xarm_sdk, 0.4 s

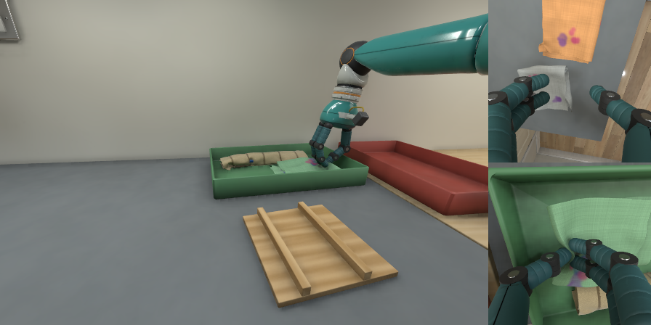R 656 -256 36, -1 17 -99, -10 98 17, 0, tips 0 -7 143, 12 7 145, -12 7 145. L 376 483 158, 11 1 -99, -99 -6 -11, 46, tips 0 32 145, 12 -31 147, -12 -31 147. Base. Head -5 20. Camera 193 -8 207, 94 -8 -34, -9 -100 0
right.set_servo_cartesian([655.5, -256.2, 35.9, 170.2, 0.4, -174.1])
right.set_gripper_position(0)
right.move_thumb(0.0, -6.7, 143.1)
right.move_index(11.5, 7.1, 145.2)
right.move_middle(-11.5, 7.0, 145.2)
left.set_servo_cartesian([376.2, 482.9, 157.6, -173.5, 0.2, -86.3])
left.set_gripper_position(313)
left.move_thumb(0.0, 32.3, 145.4)
left.move_index(11.5, -31.2, 146.9)
left.move_middle(-11.5, -31.3, 146.8)
base.move(0.0, 0.0, 0.0)
head.move(-4.9, 20.0)

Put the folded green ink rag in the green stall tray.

right.set_servo_cartesian([655.0, -251.2, 40.9, 170.2, 0.4, -174.1])
right.set_gripper_position(228)
right.move_thumb(0.0, -26.3, 145.1)
right.move_index(11.5, 24.9, 146.4)
right.move_middle(-11.5, 24.8, 146.3)
left.set_gripper_position(310)
left.move_thumb(0.0, 32.1, 145.4)
left.move_index(11.5, -31.0, 146.9)
left.move_middle(-11.5, -31.0, 146.8)
base.move(0.0, -0.1, 0.0)
head.move(-4.8, 20.1)
